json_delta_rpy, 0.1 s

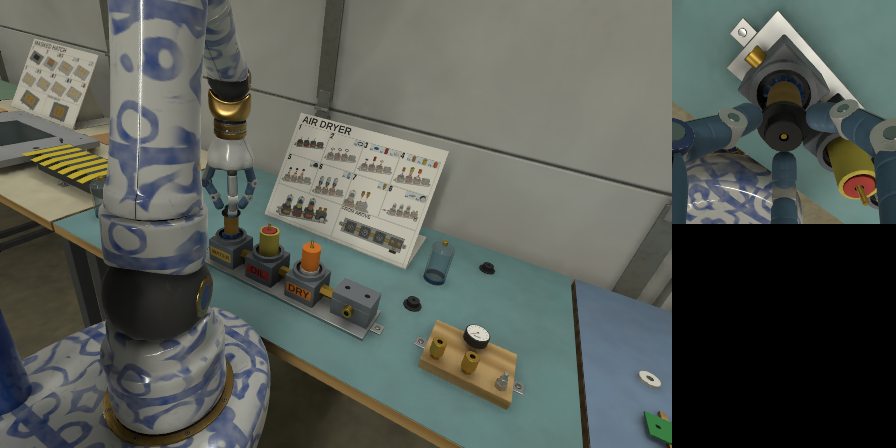R 375 183 141, 0 0 -100, 28 -96 0, 35, tips 0 -25 147, 22 13 147, -22 13 146. Base. Camera -152 -301 510, 80 36 -48, 47 -87 13

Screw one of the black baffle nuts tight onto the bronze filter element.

{"arm": {"rotation": {"roll": 0.0, "pitch": 0.0, "yaw": 11.7}, "grip": 0.25}}
